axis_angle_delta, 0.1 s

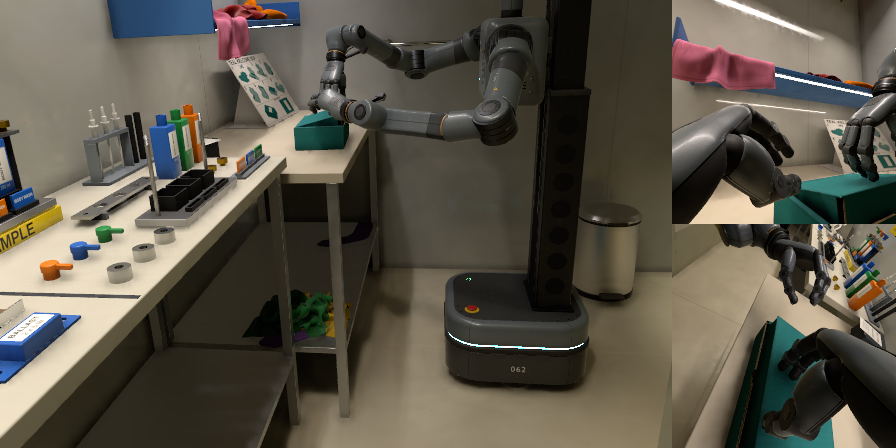R 590 -30 926, -5 -10 -99, 23 97 -11, 53, tips 17 12 123, 27 83 125, 6 81 124, -16 81 121. L 595 158 938, 41 -81 -43, -74 -2 -67, 22, tips 18 -27 123, 25 -65 125, 6 -66 125, -14 -66 121. Base. Camera 264 1885 1187, 17 -93 -33, -99 -16 -5

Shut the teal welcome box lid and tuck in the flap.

right position: -0.5 -0.1 -1.4; rotation: -0.94 0.29 0.16 0.2; gripper: 5.2; thumb: 0.0 0.0 0.0; index: 0.0 -0.1 0.0; middle: 0.0 0.1 0.0; ring: 0.0 0.0 0.0
left position: -1.0 1.8 3.0; rotation: 0.21 0.32 -0.92 0.1; gripper: 2.1; thumb: -0.2 0.0 0.1; index: 0.0 0.0 0.0; middle: 0.0 0.0 0.0; ring: 0.0 0.0 0.0
base: 0.0 0.0 0.0
